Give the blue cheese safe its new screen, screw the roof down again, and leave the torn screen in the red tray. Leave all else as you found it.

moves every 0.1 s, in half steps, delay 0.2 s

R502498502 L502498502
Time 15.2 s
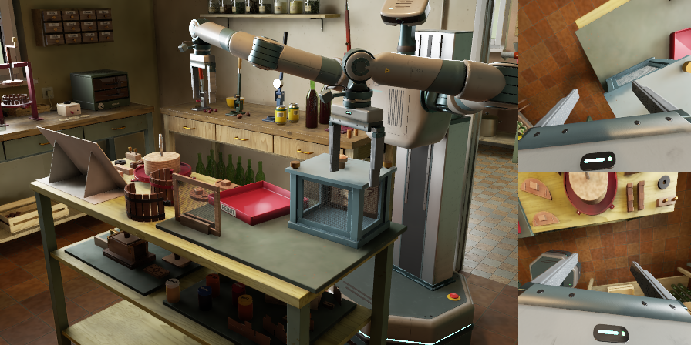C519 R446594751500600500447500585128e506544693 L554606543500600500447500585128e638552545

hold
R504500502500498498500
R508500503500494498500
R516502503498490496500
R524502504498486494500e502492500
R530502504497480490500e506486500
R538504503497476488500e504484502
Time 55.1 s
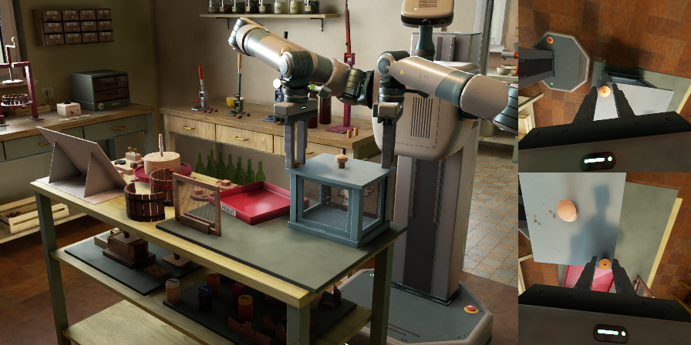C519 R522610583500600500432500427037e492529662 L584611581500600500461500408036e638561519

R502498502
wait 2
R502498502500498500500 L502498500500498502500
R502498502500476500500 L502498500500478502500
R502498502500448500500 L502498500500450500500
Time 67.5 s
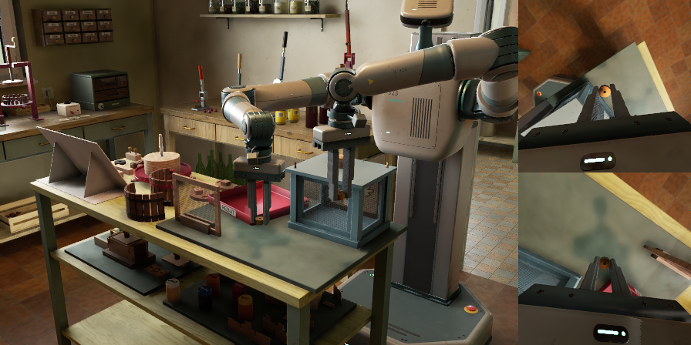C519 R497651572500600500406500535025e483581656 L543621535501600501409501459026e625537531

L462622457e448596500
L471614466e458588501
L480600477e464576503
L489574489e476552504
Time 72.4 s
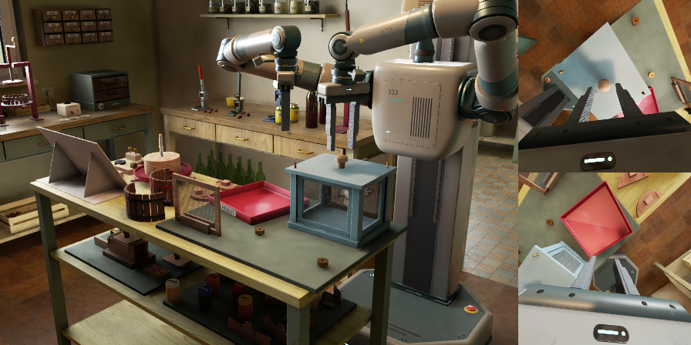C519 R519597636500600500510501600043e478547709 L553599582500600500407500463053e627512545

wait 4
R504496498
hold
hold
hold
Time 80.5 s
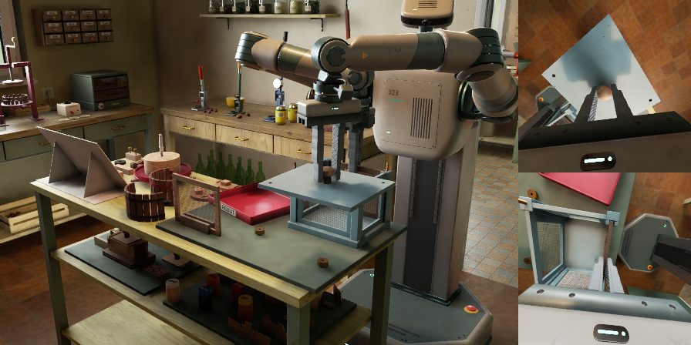C519 R565620597500600500565500576007e497538644 L534598518500600500407500464032e618533537

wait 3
R502476502
R502450502e503472514
R502422502e506456522
R502404502e510450523
R500394502e510448525
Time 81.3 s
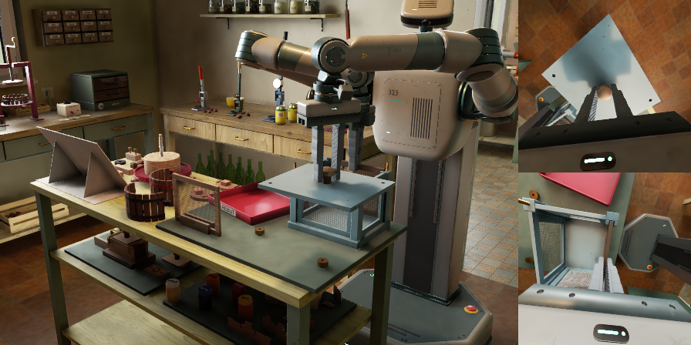C519 R565615596500600500565500576007e497534646 L534598517500600500407500464032e618533537

R500390502e514448525
R500390502e514450525
R502388502e516452525
R502384502e518452523
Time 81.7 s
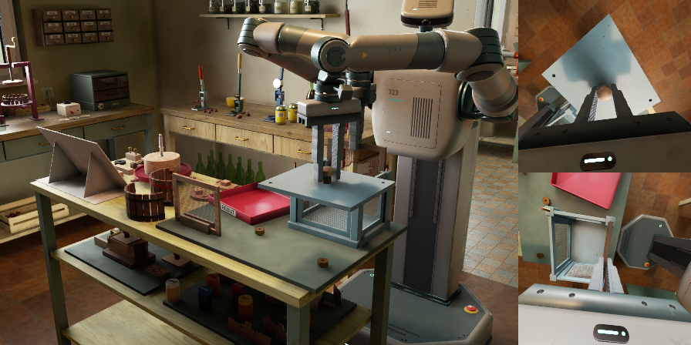C519 R565598596500600500565500576007e500525650 L534598518500600500407500464032e618533537

R496386504500500500500e516456525
R468404521504502496500e493476543
R435430537508504493500e467500563
R402460552509508489500e446526579
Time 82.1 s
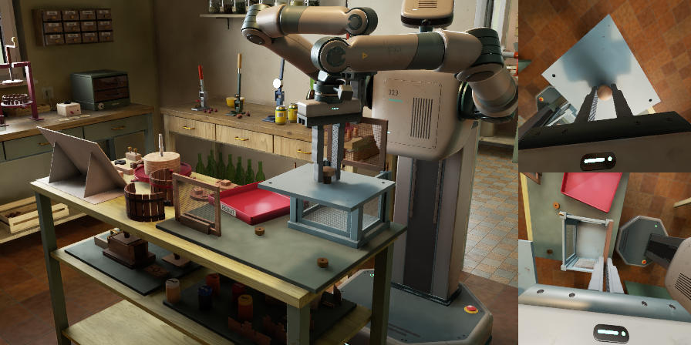C519 R564580597500600500565500576007e502517655 L534598518500600500407500464032e618533537

R386482561511508489500e437542587
R379494564511508489500e437550589
R379498566511508489500e443552587
R381498566513508489500e451550584
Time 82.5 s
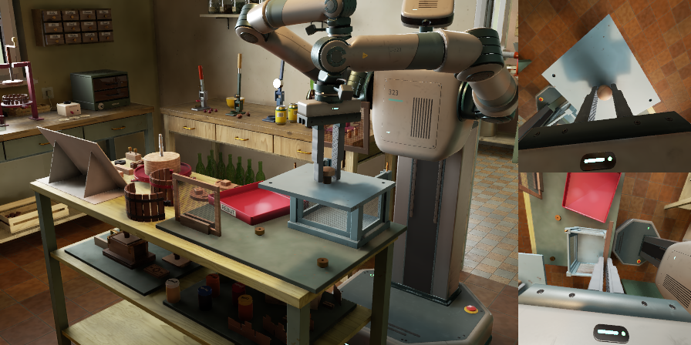C519 R549573605507600505567492573007e493522670 L534598518500600500407500464032e618533537

R381500566513508489500e463538585
R381508564513508489500e471530585
R384520561513510489500e478522580
R396546556513510487500e479528570
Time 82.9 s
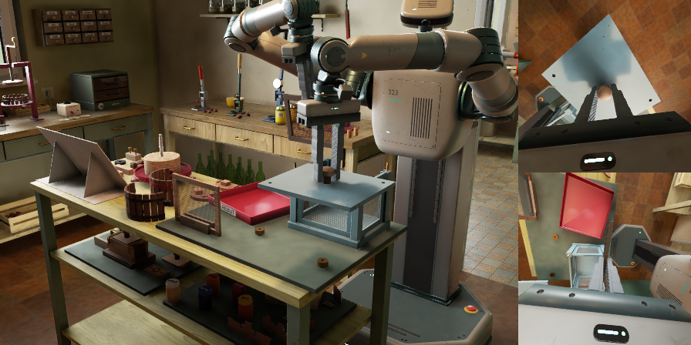C519 R528573615514598511570482569007e485529685 L534598518500600500407500464032e618533537

R410572551513510487500e478544554
R431598540513510487500e475560534
R450616530513508487500e473570518
R466626523513508489500e475572508
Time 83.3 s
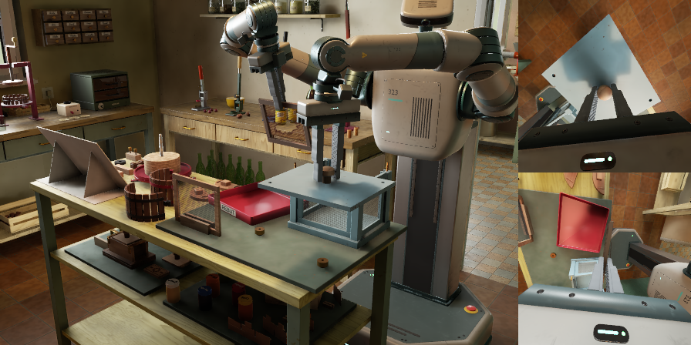C519 R511582624523596518572471564007e482535696 L534598518500600500407500464032e618533537

R474630520513508489500e478570502
R477630518511508489500
R481624516509508489500
R487612511
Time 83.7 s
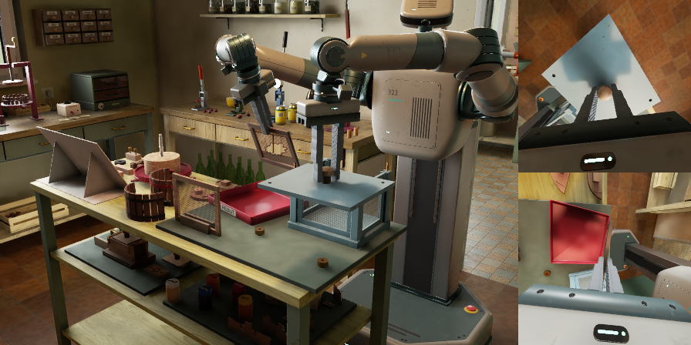C519 R504603628531592524572461558007e478547697 L534598518500600500407500464032e618533537

R494596506504502496500
R500572504
R502548502
R502526502
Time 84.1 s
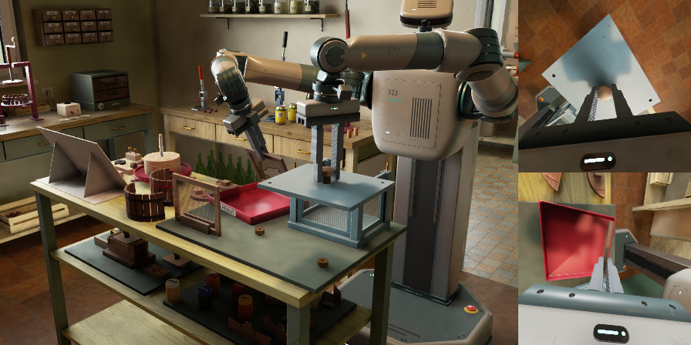C519 R502622630536590526572456554007e476556697 L534598518500600500407500464032e618533537

hold
hold
hold
R504500500500500500533
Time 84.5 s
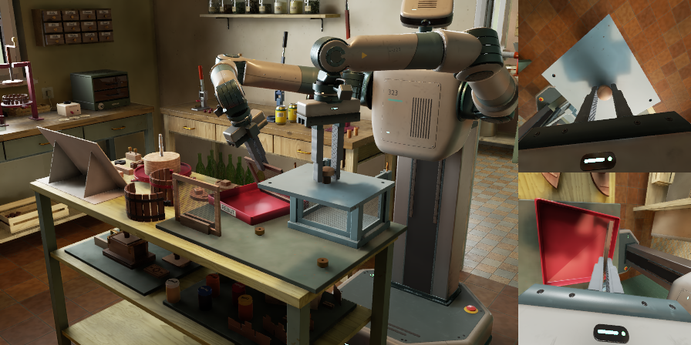C519 R502626630536590527572455554007e476558697 L534598518500600500407500464032e618533537

hold
hold
hold
R500498500
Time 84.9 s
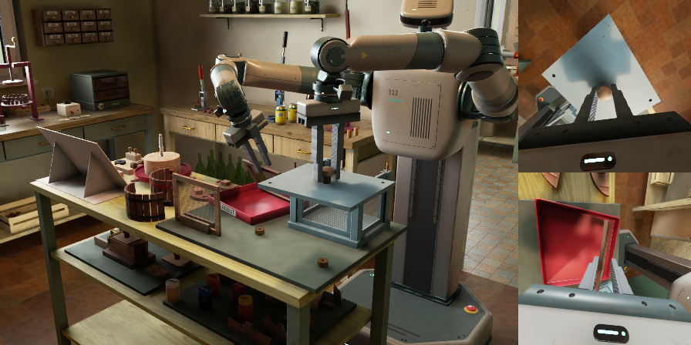C519 R502627630536589527572455554040e476558697 L534598518500600500407500464032e618533537

R489508491e501498486
R476520482
R468534472
R461544469
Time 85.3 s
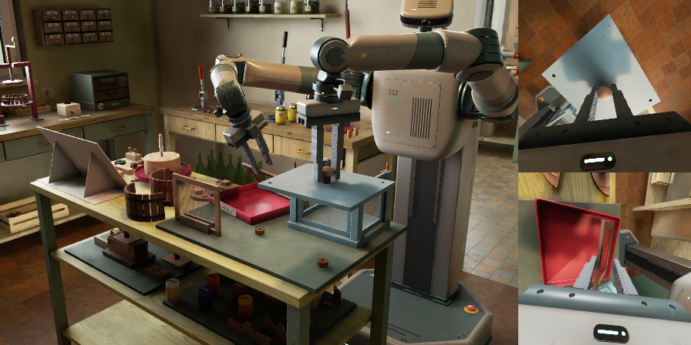C519 R501628629536589527571455554040e476558696 L534598518500600500407500464032e618533537

R459552467498500502500
R461556469
R466562473
R472566476
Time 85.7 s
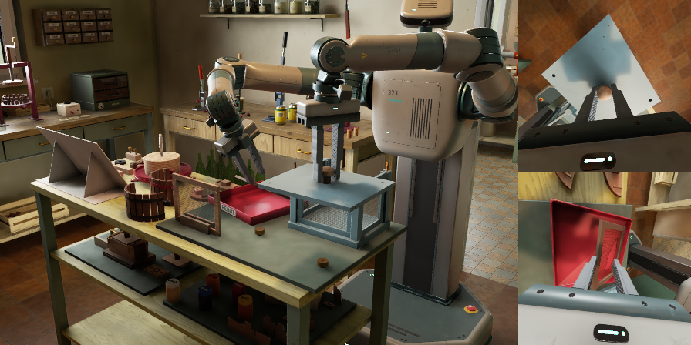C519 R494635624536589527571455554040e475562690 L534598518500600500407500464032e618533537

R474564480
R476558482
R476542482
R479526484
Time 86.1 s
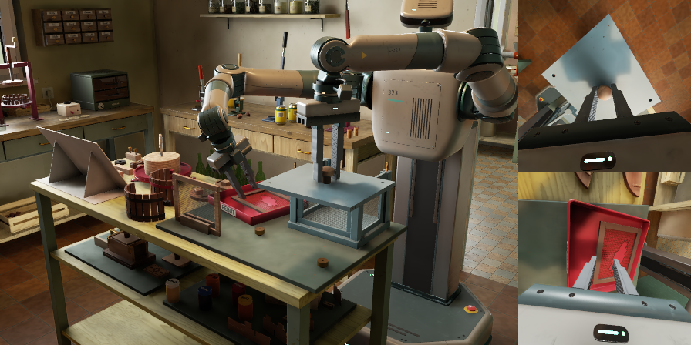C519 R489646620536590526572456554040e475568685 L534598518500600500407500464032e618533537

R485510487
hold
hold
hold
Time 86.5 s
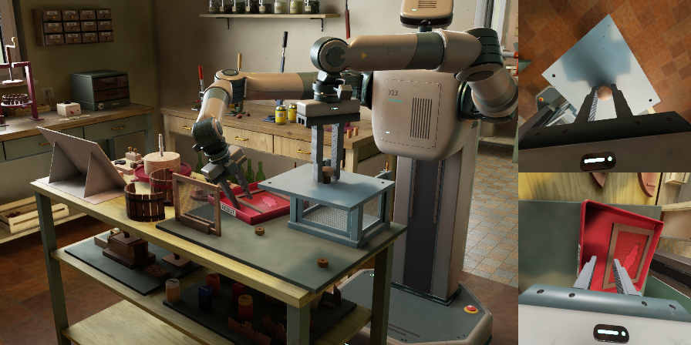C519 R485651617536590526572456554040e476570682 L534598518500600500407500464032e618533537

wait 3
R504496500
hold
hold
R504476500
R500452496e503472492
R484426481494498506500e505458486
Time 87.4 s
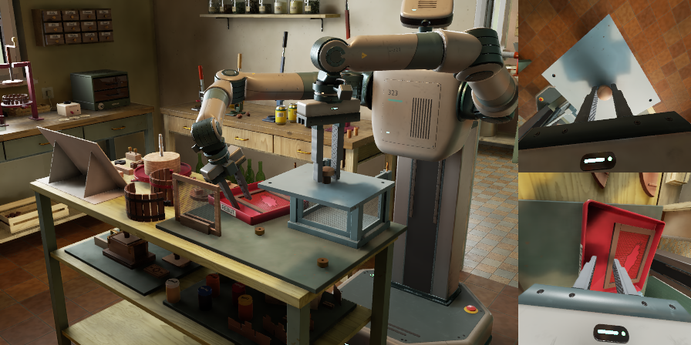C519 R485650617535590526572456554040e476570682 L534598518500600500407500464032e618533537

R467410464489494513500
R450404450485490517500
R441402438481488520500
R436402433480486522500
